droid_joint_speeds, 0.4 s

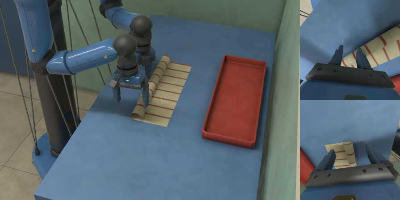R joints -13 -8 126 0 -113 -87, 370 -147 88, 7 2 -100, -98 -18 -7, 94. L joints -37 -10 120 0 -110 0, 305 44 49, 0 0 -100, 61 79 0, 42. Torso joints 698. Base. Camera 898 -1038 957, -35 68 -64, 89 46 1

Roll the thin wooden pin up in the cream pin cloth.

[0.00, 0.00, 0.00, 0.00, 0.00, 0.00, 0.00, 0.42, 0.39, -0.42, 0.00, 0.02, -0.42, 0.55, 0.000, 0.000, 0.000, 0.000]
